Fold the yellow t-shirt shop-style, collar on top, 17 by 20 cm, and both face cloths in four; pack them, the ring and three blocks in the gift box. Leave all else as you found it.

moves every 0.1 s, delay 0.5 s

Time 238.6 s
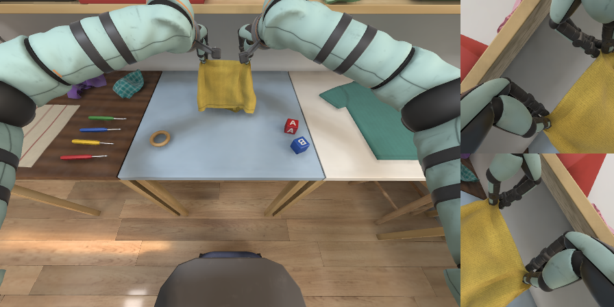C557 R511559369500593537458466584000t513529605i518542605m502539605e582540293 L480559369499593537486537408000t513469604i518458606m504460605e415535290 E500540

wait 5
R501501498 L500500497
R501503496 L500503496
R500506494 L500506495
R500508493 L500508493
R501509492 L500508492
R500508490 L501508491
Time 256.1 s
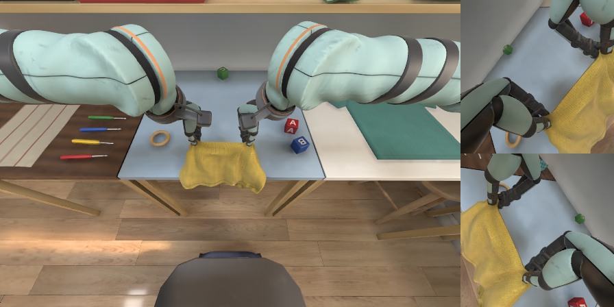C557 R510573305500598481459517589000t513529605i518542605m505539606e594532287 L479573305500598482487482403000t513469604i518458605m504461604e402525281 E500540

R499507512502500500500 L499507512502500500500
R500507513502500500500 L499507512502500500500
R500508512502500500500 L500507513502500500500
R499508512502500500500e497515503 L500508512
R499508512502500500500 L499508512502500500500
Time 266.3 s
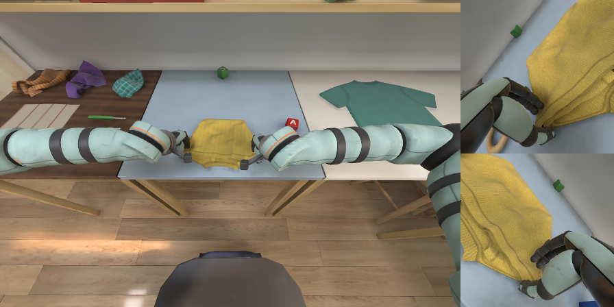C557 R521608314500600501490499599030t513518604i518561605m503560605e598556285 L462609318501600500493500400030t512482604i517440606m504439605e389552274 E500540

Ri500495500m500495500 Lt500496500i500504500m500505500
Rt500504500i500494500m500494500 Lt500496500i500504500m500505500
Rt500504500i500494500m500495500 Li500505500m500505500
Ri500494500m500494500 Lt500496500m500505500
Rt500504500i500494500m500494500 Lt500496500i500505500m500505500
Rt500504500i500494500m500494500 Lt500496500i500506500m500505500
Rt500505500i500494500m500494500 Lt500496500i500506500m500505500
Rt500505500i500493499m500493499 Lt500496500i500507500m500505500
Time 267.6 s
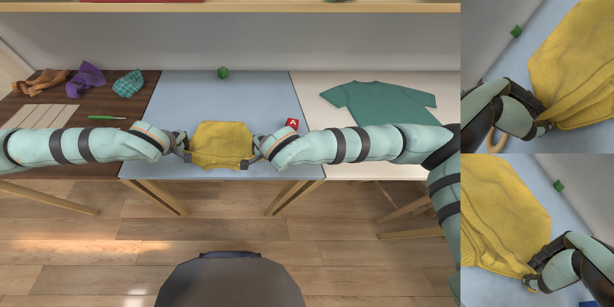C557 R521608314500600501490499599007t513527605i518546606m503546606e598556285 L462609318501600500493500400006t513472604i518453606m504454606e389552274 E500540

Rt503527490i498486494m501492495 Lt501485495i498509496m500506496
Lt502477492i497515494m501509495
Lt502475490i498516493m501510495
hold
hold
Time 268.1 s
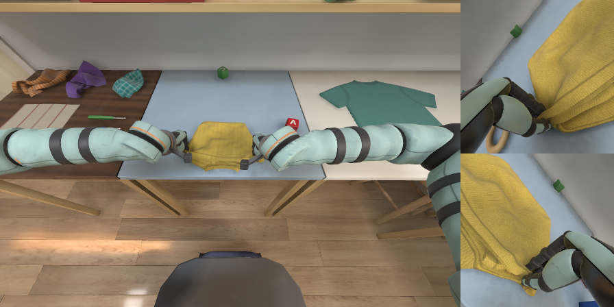C557 R521608314500600501490499599002t512527606i518542605m503542607e598556285 L462609318501600500493500400001t513472606i519458606m503458607e389552274 E500540

hold
hold
hold
hold
hold
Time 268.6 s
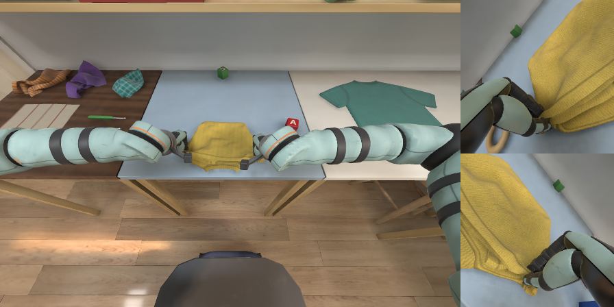C557 R521608314500600501490499599001t511528606i516541605m502543606e598556285 L462609318501600500493500400000t512471606i517458605m502459606e389552274 E500540

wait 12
R501498500 L500497500
R501496500 L500495500
R500494501 L501493500
R500492501 L501491501
R500490501 L501489501
R500489501 L501488501
R500489502 L500489501
R500489502 L500489501
R500490501 L501489501
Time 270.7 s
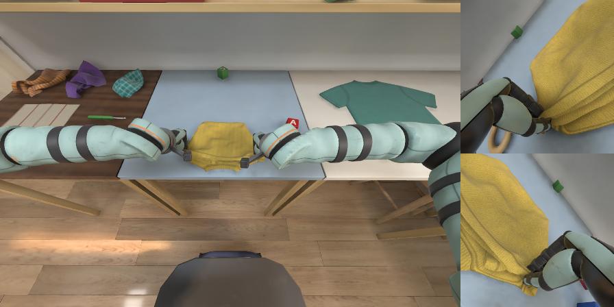C557 R522606315500600501490499599001t511528606i516541605m502543606e598555285 L462606319501600500493500400000t512471606i517458605m502459606e389551274 E500540

R501491501 L501490501
R501493501 L501492501
R500495500 L501494500
Le502496501
hold
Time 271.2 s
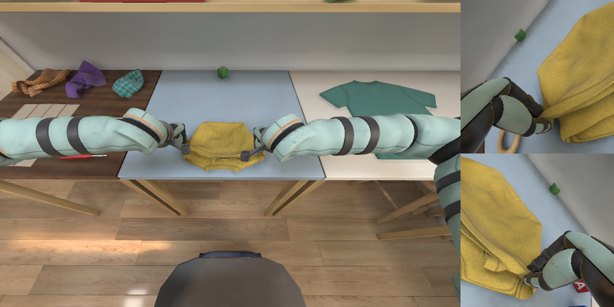C557 R521601316500600501490499599001t511528606i516541605m502543606e598552285 L462602320501600500493500400000t512471606i517458605m502459606e389548274 E500540

R500498499
L500499499
hold
hold
hold
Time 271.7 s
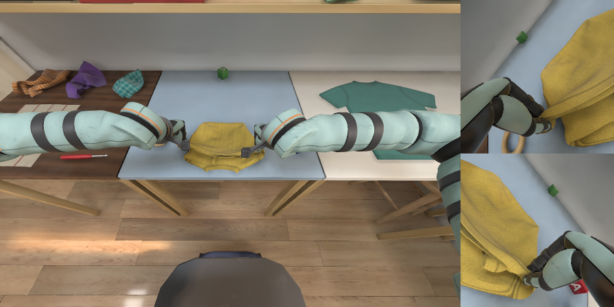C557 R522599317500600501490499599001t511528606i516541605m502543606e598551285 L462599320501600500493500400000t512471606i517458605m502459606e389546274 E500540

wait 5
Rt503516494i501495498m501498497
Rt502500498i502509501m501511500
Rt501489499i502520500m501521501
Rt501486500i501521501m501517500
Rt500487500i500517499m500512499
Rt500494500i500508499m500504498
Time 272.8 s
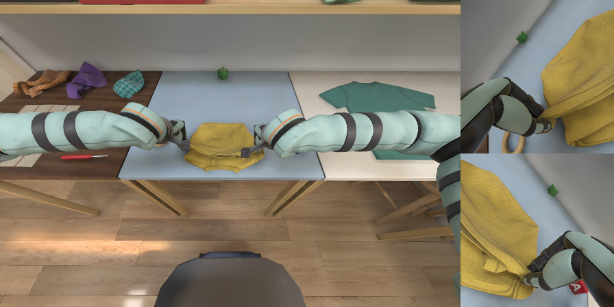C557 R522600317500600501490499599001t511528606i516541605m502543606e598551285 L462600321501600500493500400000t512471606i517458605m502459606e389546274 E500540

Rm500501499
hold
hold
hold
hold
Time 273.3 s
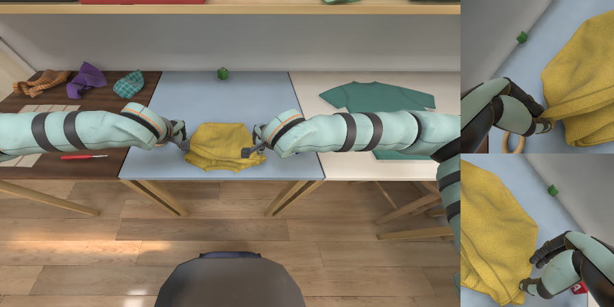C557 R522600317500600501490499599033t513516605i518562606m503562606e598551285 L462600321501600500493500400000t512471606i517458605m502459606e389546274 E500540

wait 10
R500497499 L500496500
R500495499 L500494501
R499492498 L499491502
R499490498 L499489503
R499490498 L499487503
R498489499 L499487503
R498488499 L499487504
R499489498 L499486504
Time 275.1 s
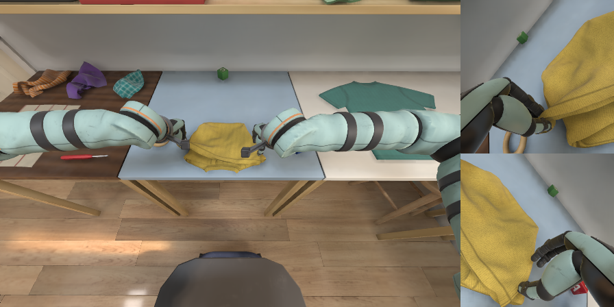C557 R521598317500600501490499599034t513516605i518563606m504563605e598550285 L462598321501600500493500400000t512471606i517458605m502459606e389545274 E500540

R499490498 L499487503
R499490498 L499488503
R499492498 L499490502
R499494499 L500493501
L500496500
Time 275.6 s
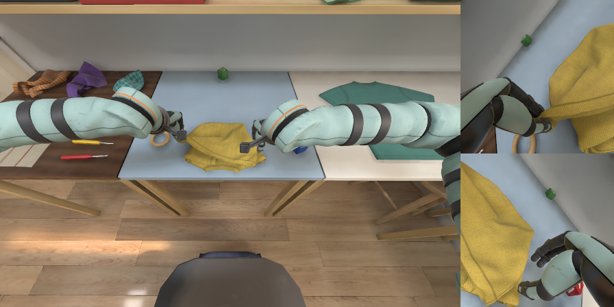C557 R520593317500600501490499599034t513516605i518563606m504563605e598546286 L462592324501600500493500400000t512471606i517458605m502459606e389541274 E500540

hold
hold
hold
hold
L501497498
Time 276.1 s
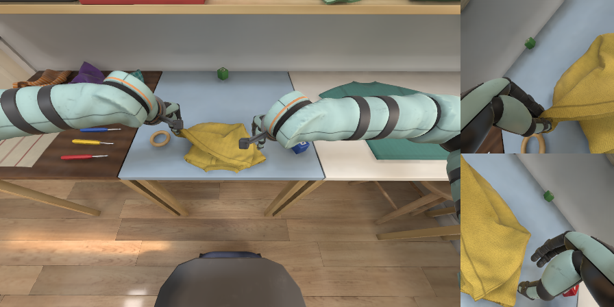C557 R520590317500600501490499599034t513516605i518563606m504563605e597544286 L461588325501600500493500400000t512471606i517458605m502459606e389539274 E500540

L502495498
L504493497
L505492497
L505491496
L505490496
L505490496
L504491496
L503493497
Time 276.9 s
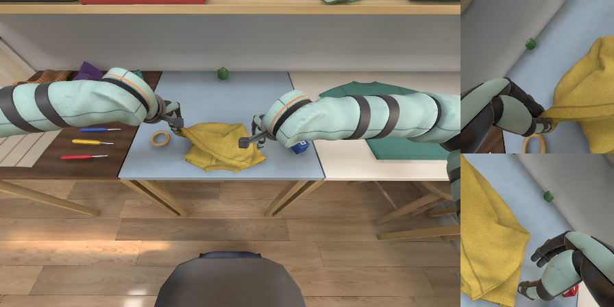C557 R520590317500600501490499599034t513516605i518563606m504563605e597544286 L462586325501600500493500400000t512471606i517458605m502459606e390538275 E500540

L502495498
L501496499
hold
hold
hold
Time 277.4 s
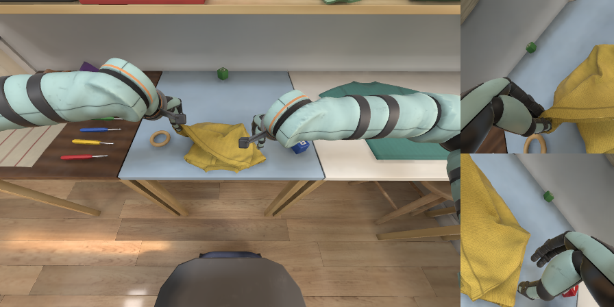C557 R520590317500600501490499599034t513516605i518563606m504563605e597544286 L464582323500600500493500400000t512471606i517458605m502459606e391536275 E500540

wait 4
R497498497t500504500i500496500m500497500
R493498495i500497500m500499500
R489500493t501510499i500494499m500497500
R485501491499499500500t500501500i500498500m500499500
R484502491t500507499i500495499m500497500
R484503491500499500500t499498500i500501500m500499500
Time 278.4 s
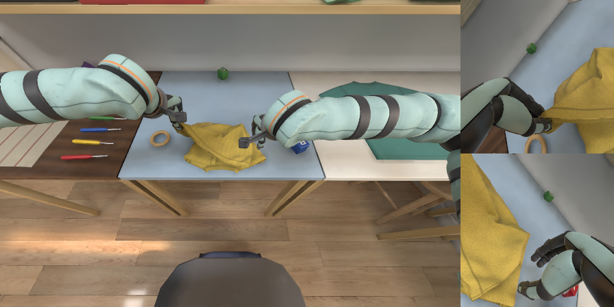C557 R520590317500600501490499600034t513516605i518563606m504563605e597544287 L465581323501600500493500400000t512471606i517458605m502459606e391535276 E500540

R486505491500498501500m500499500
R487506492
R489507492500499500500
R490507493500498500500
R491508493
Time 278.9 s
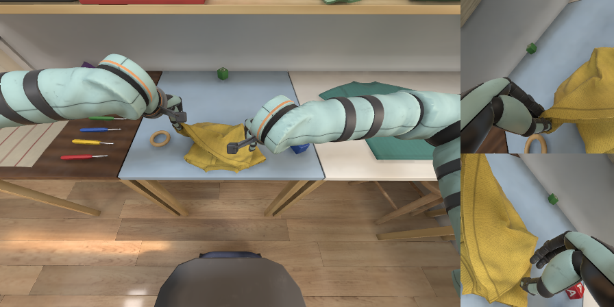C557 R513591313500600500489500599022t513523604i518557605m504559605e589544290 L465581323501600500493500400000t512471606i517458605m502459606e391535276 E500540

R492509493500498500500
R494512494500497500500
R496514496500497500500
R498514497
R499513498
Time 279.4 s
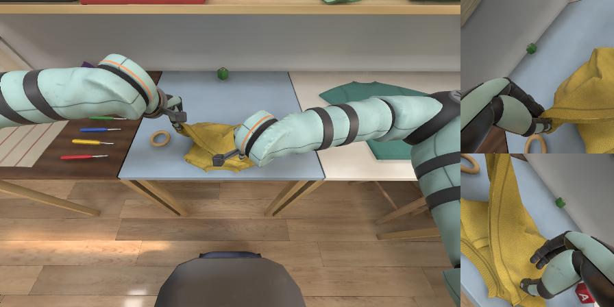C557 R507595309500600500486500599026t512520604i518559605m504559605e584547292 L465581323501600500493500400000t512471606i517458605m502459606e391535276 E500540

R500510499
R501506499
R501502499
hold
R500499499
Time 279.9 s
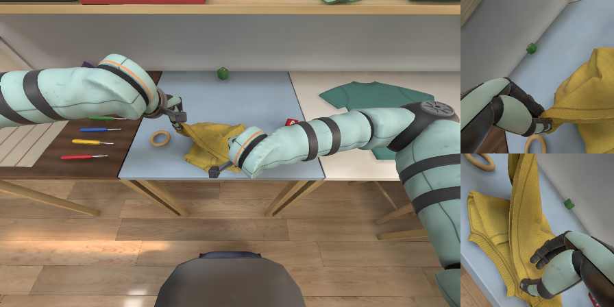C557 R503603307500600500482500598026t512520604i518559605m504559605e582554293 L465581323501600500493500400000t512471606i517458605m502459606e391535276 E500540

hold
hold
hold
hold
Rt500504500i500496500m500495500
hold
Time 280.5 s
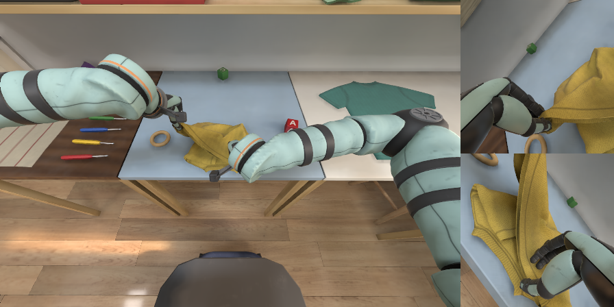C557 R503606307500600500482500598026t512520604i518559605m504559605e582555292 L465581323501600500493500400000t512471606i517458605m502459606e391535276 E500540

Rt500504500i500496500m500495500
Rt500504500i500496500m500495500
Ri500496500m500495500
Rt500503500i500496500m500495500
Rt500504500i500496500m500495500
Ri500496500m500495500
Rt500504500i500496500m500495500
Rt500504500i500495500m500495500
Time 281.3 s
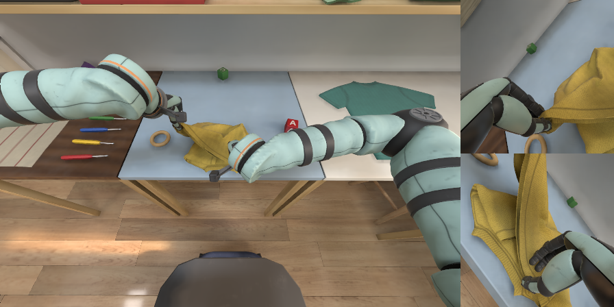C557 R503606307500600500482500598015t513525604i518554605m504552605e582555292 L465581323501600500493500400000t512471606i517458605m502459606e391535276 E500540

Rt500504500i500495500m500495500
Rt500504500i500495500m500495500
Rt500504500i500495499m500495499
Rt500504500i500495499m500496500
Rt500505500i500495499
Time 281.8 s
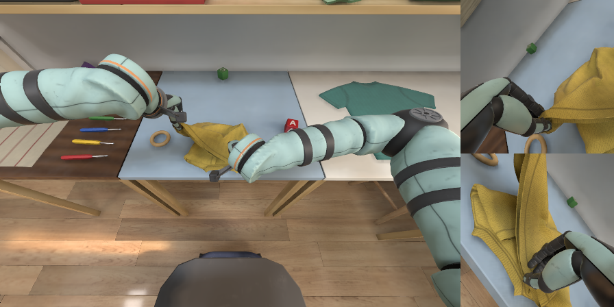C557 R503606307500600500482500598005t513529604i518548605m504546605e582555292 L465581323501600500493500400000t512471606i517458605m502459606e391535276 E500540

Rt500506500
Rt500507499
Rt501508497i499496498m500497498
Rt501517494i498490496m501495497
Rt502523490i498486493m501493495
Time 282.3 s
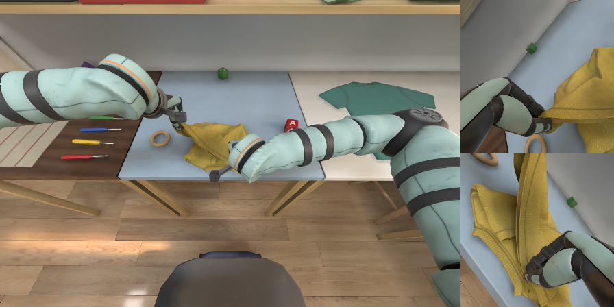C557 R503606307500600500482500598000t513533605i518542605m503539606e582555292 L465581323501600500493500400000t512471606i517458605m502459606e391535276 E500540

Rt503524490i498486493
Rm500493496
hold
hold
Rt502522491
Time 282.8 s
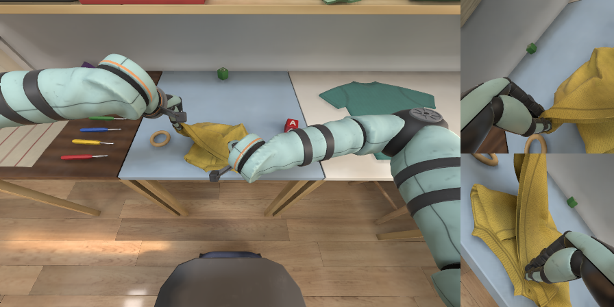C557 R503606307500600500482500598000t512535605i517540605m504538606e582555292 L465581323501600500493500400000t512471606i517458605m502459606e391535276 E500540

hold
hold
hold
hold
hold
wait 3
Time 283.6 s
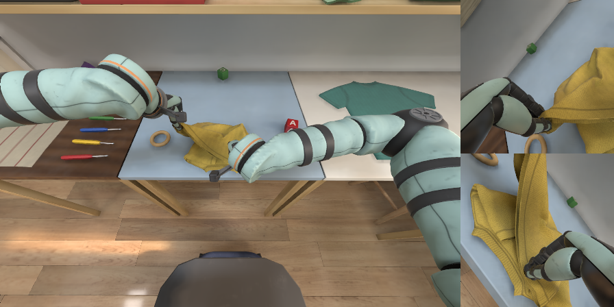C557 R503606307500600500482500598000t513538605i519540605m505538606e582555292 L465581323501600500493500400000t512471606i517458605m502459606e391535276 E500540

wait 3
R501497500
R502495501
R502493502 L500499499
R503491502
R503490503 L500499499
R503489504t500499500i498502501m498503500 L500499499
R503489504 L500499499
R504489504t500500499 L500499499
R504489504 L500499499
R503489504i500499500 L500499499
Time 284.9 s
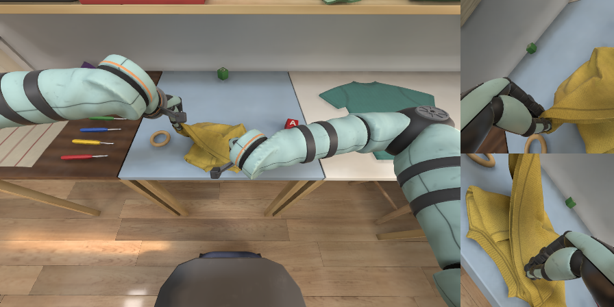C557 R504603309500600500482500598000t513538605i519540605m505538606e583553292 L464581323501600500493500400000t512471606i517458605m502459606e391536275 E500540

R503489503 L500499499
R503490503t501504499i500498499 L500499499
R503490504m500500499 L500499499
R503491503t501504499i500497499 L500499499
R502492502t501504499 L500499499
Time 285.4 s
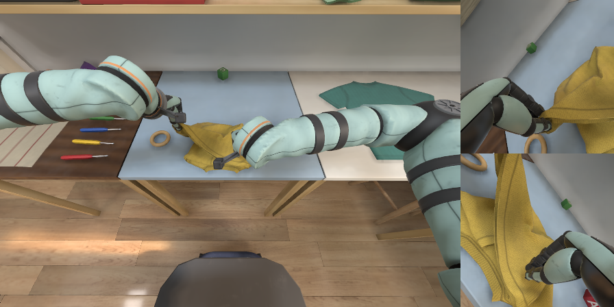C557 R506598312500600500482500598000t512535605i517543606m503541606e585549292 L464582323501600500493500400000t512471606i517458605m502459606e391536275 E500540

R502494502t501505499 L500499499
Rt501504499
hold
Rt501503499
hold
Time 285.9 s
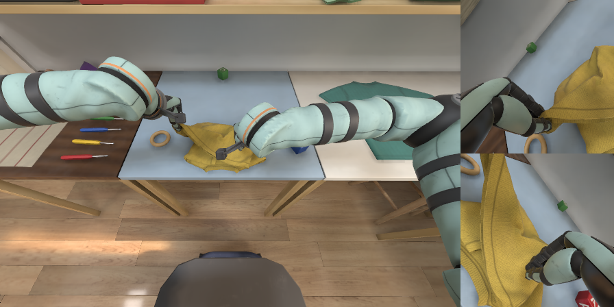C557 R507594314500600500482500598000t512536605i518543606m503541605e587547291 L464582323501600500493500400000t512471606i517458605m502459606e391536275 E500540

hold
R500498499i500498499
hold
hold
Ri499497499
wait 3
Rt500503499i500497499
